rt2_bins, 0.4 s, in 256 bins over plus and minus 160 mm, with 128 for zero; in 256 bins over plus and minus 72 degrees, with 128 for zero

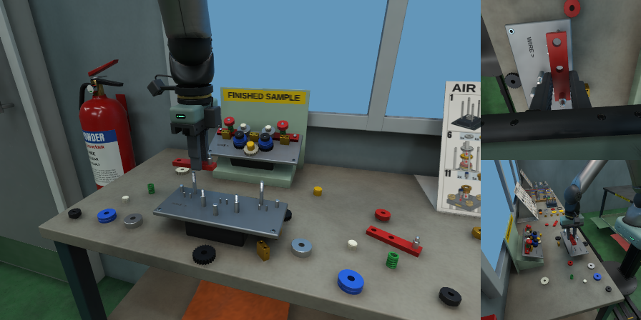R 543 98 130, 0 0 -100, 100 0 0, 21. Base. Camera 92 -137 345, 87 29 -39, 31 -95 -1

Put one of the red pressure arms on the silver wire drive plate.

0 128 129 110 128 128 128 223 128 128 128
